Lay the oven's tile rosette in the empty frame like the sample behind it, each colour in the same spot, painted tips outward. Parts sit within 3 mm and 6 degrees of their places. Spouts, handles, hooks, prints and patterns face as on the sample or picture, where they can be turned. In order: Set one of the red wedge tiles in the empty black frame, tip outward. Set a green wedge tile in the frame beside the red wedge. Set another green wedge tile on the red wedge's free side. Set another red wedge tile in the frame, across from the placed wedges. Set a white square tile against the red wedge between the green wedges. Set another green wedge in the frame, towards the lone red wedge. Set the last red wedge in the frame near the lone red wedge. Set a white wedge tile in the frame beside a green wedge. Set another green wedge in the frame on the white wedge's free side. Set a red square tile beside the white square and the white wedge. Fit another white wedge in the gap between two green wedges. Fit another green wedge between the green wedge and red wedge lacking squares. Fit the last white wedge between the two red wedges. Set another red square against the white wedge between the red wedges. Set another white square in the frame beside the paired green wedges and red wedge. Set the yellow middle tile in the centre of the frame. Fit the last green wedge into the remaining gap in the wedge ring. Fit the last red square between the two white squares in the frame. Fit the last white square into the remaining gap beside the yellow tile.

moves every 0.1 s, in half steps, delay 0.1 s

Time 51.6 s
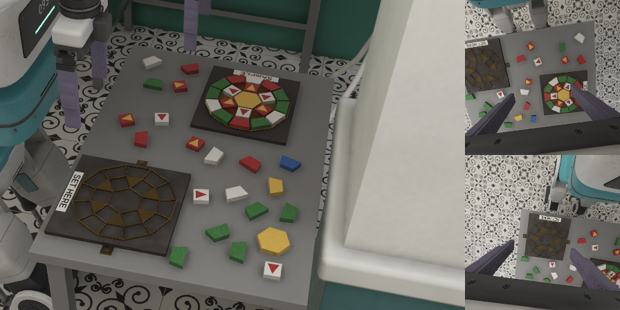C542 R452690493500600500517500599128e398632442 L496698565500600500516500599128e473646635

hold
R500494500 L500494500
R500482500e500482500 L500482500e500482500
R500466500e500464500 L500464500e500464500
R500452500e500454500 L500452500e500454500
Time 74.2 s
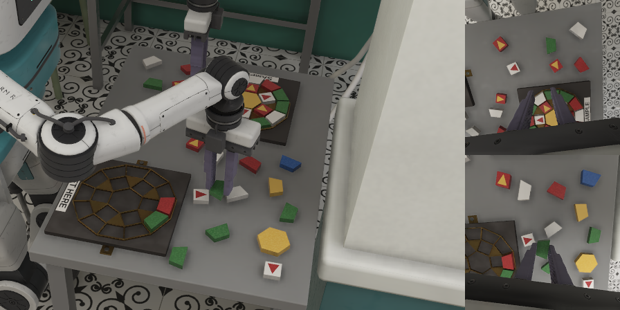C542 R509747502501600500596498471026e451682454 L498737582500600500517500599037e476654652

R403514515500422504500
R429516512500442502500
R455516507500464502500
R478508503500482502500
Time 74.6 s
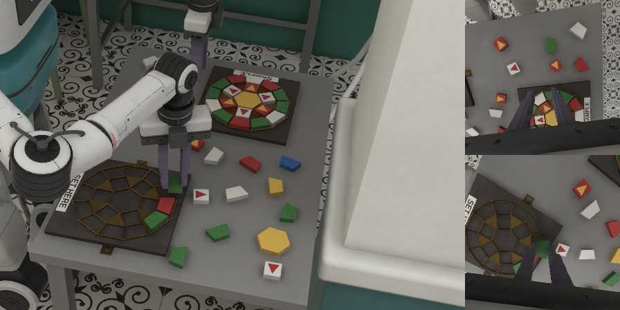C542 R487750506501600500595499530026e443684444 L498737582500600500517500599037e476654652

hold
hold
R500500502
R500502502
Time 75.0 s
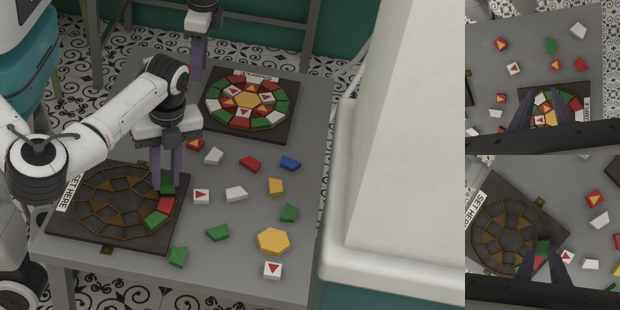C542 R485750506500600500594500535026e443684444 L498737582500600500517500599037e476654652

R500512500
R500522498
R500524500
R500518500
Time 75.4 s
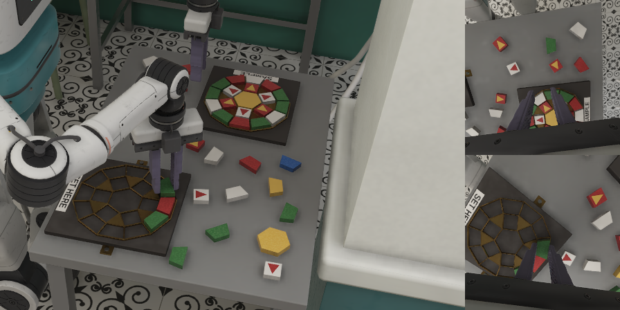C542 R485754506500600500594500535026e442685444 L498737582500600500517500599037e476654652

R500510500
hold
hold
R500500500
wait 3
R500500500500500500510
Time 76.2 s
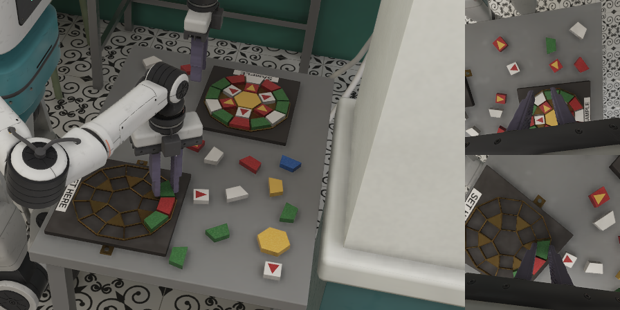C542 R485755506500600500594500535026e442686444 L498737582500600500517500599037e476654652

R500500500500500500507
hold
hold
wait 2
R500496500
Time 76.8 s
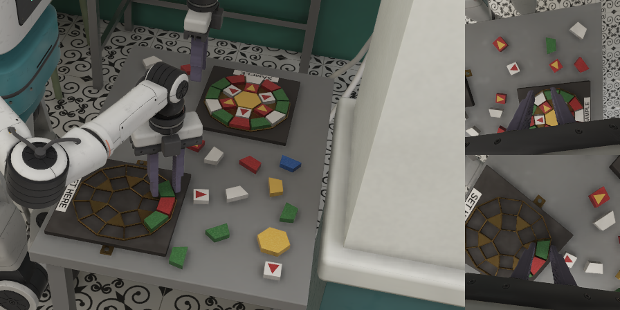C542 R485755506500600500594500535033e442686444 L498737582500600500517500599037e476654652

R500486500
R509474505500496500500
R530464517500490500500
R556464534500480500504
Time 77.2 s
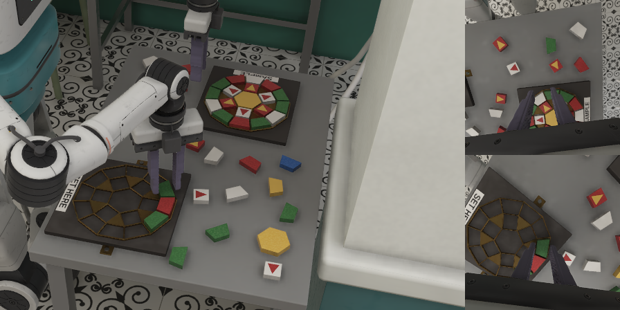C542 R487751507500600500593500537033e445684446 L498737582500600500517500599037e476654652

R585480553500470500500
R604496564500464500500
R613502569500462500500
R613506567500462498500
